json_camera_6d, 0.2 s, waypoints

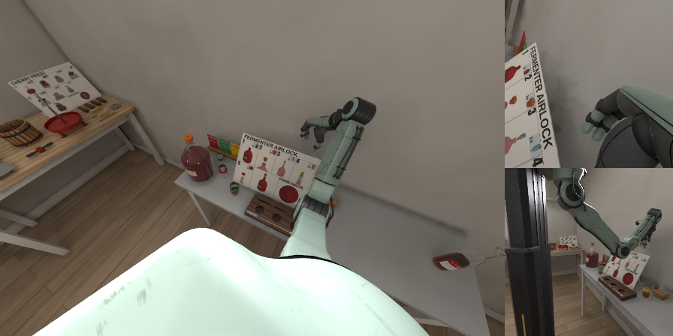R 259 -115 757, 0 61 79, -33 -75 58, 55, tips 19 19 149, 31 93 150, 8 94 150, -13 48 79. Camera 861, 0 -61 -79
{"arm": {"position": [0.259, -0.115, 0.757], "rotation": [-0.945, 0.257, -0.202, -0.327, -0.750, 0.576], "gripper": 0.055, "thumb": [0.019, 0.019, 0.149], "index": [0.031, 0.093, 0.150], "middle": [0.008, 0.094, 0.150], "ring": [-0.013, 0.048, 0.079]}}

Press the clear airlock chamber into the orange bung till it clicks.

{"arm": {"position": [0.308, -0.093, 0.751], "rotation": [-0.946, 0.257, -0.200, -0.325, -0.748, 0.579], "gripper": 0.055, "thumb": [0.019, 0.018, 0.149], "index": [0.031, 0.093, 0.150], "middle": [0.008, 0.094, 0.150], "ring": [-0.014, 0.048, 0.079]}}
